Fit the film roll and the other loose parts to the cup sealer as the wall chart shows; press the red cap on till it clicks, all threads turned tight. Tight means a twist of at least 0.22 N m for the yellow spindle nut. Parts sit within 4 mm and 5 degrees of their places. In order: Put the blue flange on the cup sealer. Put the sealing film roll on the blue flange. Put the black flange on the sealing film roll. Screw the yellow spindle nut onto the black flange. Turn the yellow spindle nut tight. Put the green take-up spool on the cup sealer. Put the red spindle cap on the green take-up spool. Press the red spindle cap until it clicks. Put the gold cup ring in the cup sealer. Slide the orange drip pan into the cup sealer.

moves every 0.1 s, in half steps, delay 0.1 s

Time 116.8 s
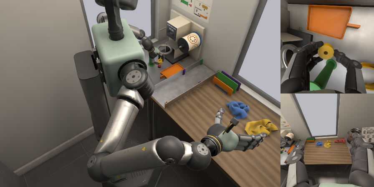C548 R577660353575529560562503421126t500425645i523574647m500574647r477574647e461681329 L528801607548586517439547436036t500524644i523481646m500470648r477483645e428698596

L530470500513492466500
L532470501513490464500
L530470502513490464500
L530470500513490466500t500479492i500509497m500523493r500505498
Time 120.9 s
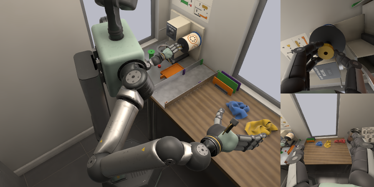C548 R577660353575529560562503421126t500425645i523574647m500574647r477574647e461681329 L563776613582495557476588541036t500524644i523482645m500470647r477483645e446735571

L501500504584494559500
L501500504584494559500m500524493r500507498
L503502501582496558500e518486521
L503502501570496549500
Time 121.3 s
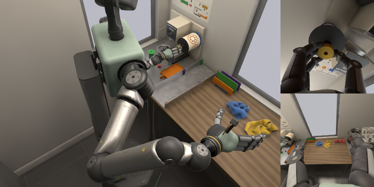C548 R577660353575529560562503421126t500425645i523574647m500574647r477574647e461681329 L563776613582495557446529579036t500524644i523482645m500470647r477483645e448732575

L501502504556496538500
L501502504531496523500
L501504504512498509500
L501504504
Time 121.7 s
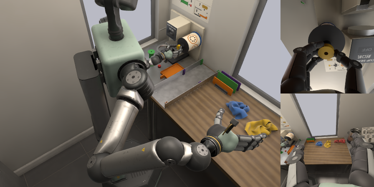C548 R577660353575529560562503421126t500425645i523574647m500574647r477574647e461681329 L563775613582496557443479580036t500525644i523483645m500471647r477484645e450730578

hold
Lt500484495i500505499m500517496r500504499
L501502504t500494499i500502500m500506499r500501500
L501502504503498501500t500501500i500499500m500500501r500499500
Lm500499500
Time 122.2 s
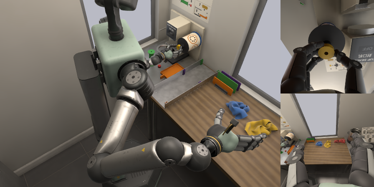C548 R577660353575529560562503421126t500425645i523574647m500574647r477574647e461681329 L563775613582495557443478579039t500526645i523482645m500470647r477484645e450730578

Li500499500r500499500
Lt500500499i500499500m500499500r500498500
L498500505t500502500i500497500m500497500r500496500
L490496514t500507500i500489501m500494500r500489501
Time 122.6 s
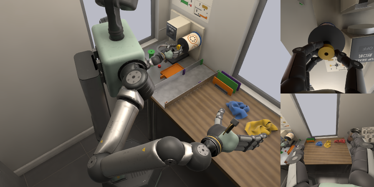C548 R577660353575529560562503421126t500425645i523574647m500574647r477574647e461681329 L563775613582495558443478579042t500528644i523480645m500468648r477481645e451730577

L483502523497500499500t500510500i500483501m500493499r500482501
L483542525489502493500t500507500i500483501r500482501
L493576517483502489500i500490500r500487500
L512546485481500488500i500499500r500496499
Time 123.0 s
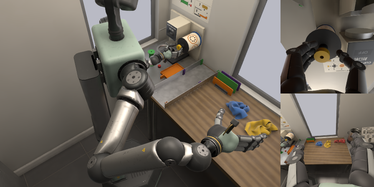C548 R577660353575529560562503421126t500425645i523574647m500574647r477574647e461681329 L561783617582495557443486581058t500535645i523463646m500460647r477458647e452733574

L531482455478500486500m500503500r500502500
L523432462478500486500i500503500m500503500r500506500e486478526
L499408490478500486500m500504500r500507501e469458549
L473418526479502484500e457450553
